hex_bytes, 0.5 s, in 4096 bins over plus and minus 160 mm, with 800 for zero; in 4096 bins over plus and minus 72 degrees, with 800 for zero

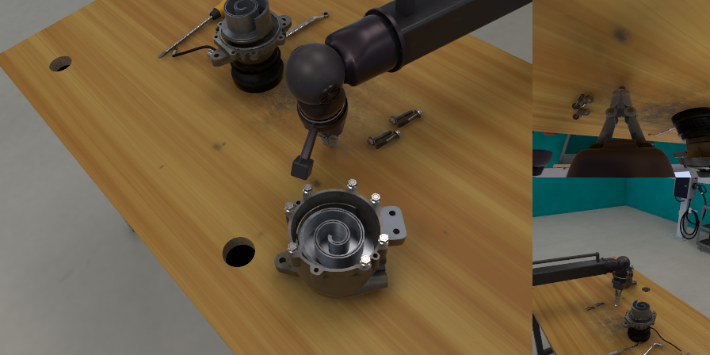R 25 596 494, 10 96 26, -94 0 35, 0. Camera 628, -11 81 58, 99 13 0

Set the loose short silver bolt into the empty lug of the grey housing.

76380882E800800800FFF
